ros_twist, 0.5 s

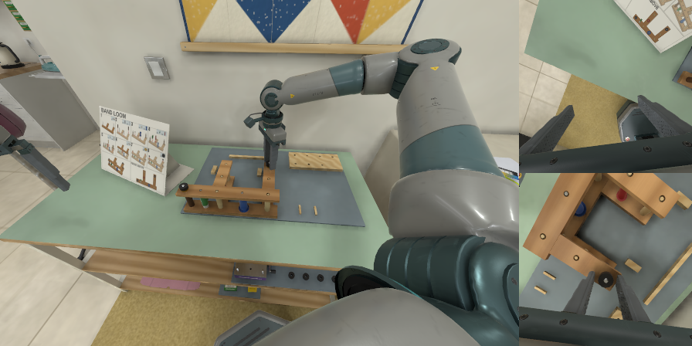R 574 -324 139, 0 0 -100, 99 -11 0, 43. L 632 336 252, 0 0 -100, 0 -100 0, 128. Base. Head -28 43. Camera 126 -39 583, 64 -34 -69, -47 -88 0

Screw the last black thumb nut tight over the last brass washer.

right_twist: {linear: {x: -0.056, y: 0.036, z: 0.175}, angular: {x: 0.00, y: 0.00, z: 0.00}}
right_gripper: {position: 0.090}
left_twist: {linear: {x: 0.000, y: 0.000, z: 0.000}, angular: {x: 0.00, y: 0.00, z: 0.00}}
left_gripper: {position: 0.128}
cmd_vel: {linear: {x: 0.000, y: 0.000}, angular: {z: 0.000}}
head: {pan: 0.00, tilt: 0.00}
